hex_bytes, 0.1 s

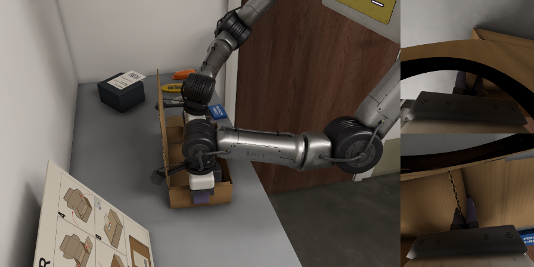R -42 668 820, -19 98 -3, -13 1 99, 3. L -8 650 573, 0 100 -1, -12 1 99, 9. Base. Camera 686, -1 62 78, 100 1 0

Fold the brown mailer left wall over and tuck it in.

800800800800800800F19800800800800800800FF5800800800
